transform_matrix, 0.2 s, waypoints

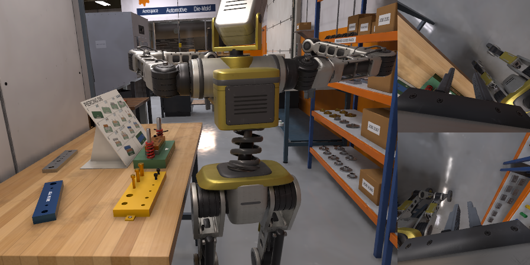R 335 -385 1083, 0 0 -100, 34 -94 0, 18. L 371 40 1050, 0 0 -100, -91 -41 0, 42. Base. Camera -925 217 1283, 96 -9 -25, -10 -99 -4
right matrix: 0.939 0.343 -0.001 0.335 0.343 -0.939 0.001 -0.385 -0.001 -0.001 -1.000 1.083; gripper: 0.018
left matrix: 0.409 -0.912 -0.002 0.371 -0.912 -0.409 0.000 0.040 -0.001 0.002 -1.000 1.050; gripper: 0.042
base: 0.000 0.000 0.000

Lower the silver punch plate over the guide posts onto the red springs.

right matrix: 0.939 0.343 -0.001 0.336 0.343 -0.939 0.001 -0.385 -0.001 -0.001 -1.000 1.083
left matrix: 0.409 -0.912 -0.003 0.372 -0.912 -0.409 0.000 0.040 -0.001 0.003 -1.000 1.049
